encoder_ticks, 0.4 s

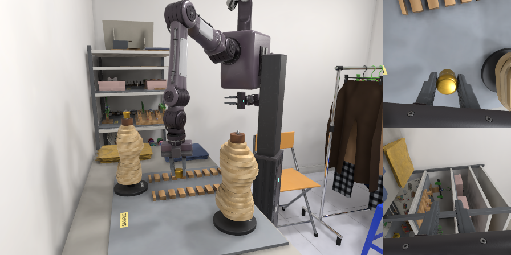R joints -19 87 -87 127 81 31 -46, 248 -248 363, 88 48 -1, 1 0 100, 24. L joints -13 115 -81 105 5 13 34, 75 570 194, -1 -7 -100, -87 -49 4, 31. Torso joints 930. Base. Camera -438 1319 580, 51 -83 -23, -85 -52 0
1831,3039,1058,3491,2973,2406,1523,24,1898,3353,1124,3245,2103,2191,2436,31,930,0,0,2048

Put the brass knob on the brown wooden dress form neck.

1831,3039,1058,3491,2973,2406,1523,24,1925,3497,952,3340,2220,2285,2504,0,930,0,0,2048
